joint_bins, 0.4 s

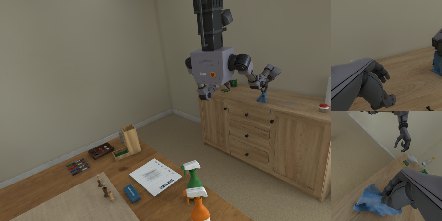R joints 41 0 65 35 -104 -82, 587 -180 955, 0 -5 -100, -3 100 -5, 0, tips 15 40 125, 21 52 126, 5 49 126, -12 43 55, -28 40 51. L joints 9 -7 110 18 -74 4, 540 144 986, 10 -44 -89, -99 7 -14, 40, tips 15 -19 124, 23 -75 125, 5 -74 125, -11 -40 66, -27 -38 59. Torso joints 552. Base. Camera -1421 -910 1737, 63 68 -39, 68 -72 -16

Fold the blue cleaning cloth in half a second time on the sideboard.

133 122 138 82 113 130 0 128 128 128 128 128 128 128 128 128 128 128 128 128 128 128 128 128 128 128 128 128 108 128 128 128 128 128 128 128 128 128 128 128 128 128 128 128 128 128 128 128
